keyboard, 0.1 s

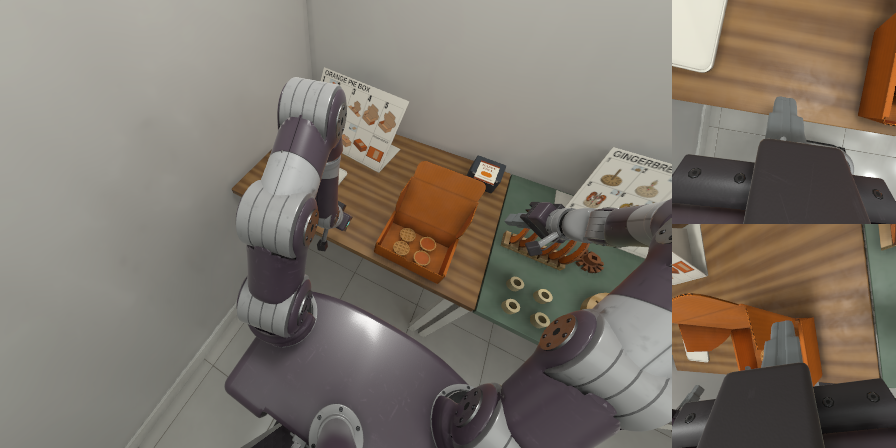R 482 583 384, -15 79 60, 75 48 -45, 0. L 11 695 464, 19 84 50, 87 10 -49, 0. Base. Camera 839, 0 84 54, 100 0 0

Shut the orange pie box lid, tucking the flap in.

R> d5 w24 L> d2 w1 k1 l1
